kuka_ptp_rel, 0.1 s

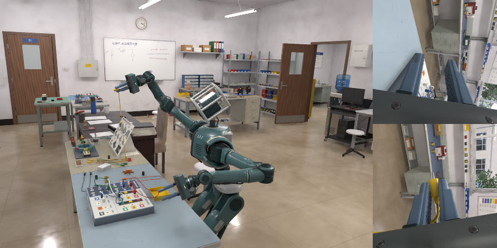R joints 127 7 -68 50 -107 67 -68, 610 4 660, 87 38 -31, 25 19 95, 12. L joints 95 122 -97 126 -105 21 -92, 398 502 233, 93 1 -36, 35 -25 90, 30. Torso joints 351. Base. Camera 518 1664 846, -18 -96 -23, -98 18 2

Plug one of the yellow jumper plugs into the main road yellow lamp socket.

R: PTP_REL {A1 -0.04, A2 -1.24, A3 0.12, A4 -1.73, A5 0.19, A6 -0.66, A7 -0.60}
R: GRIP(0.0)
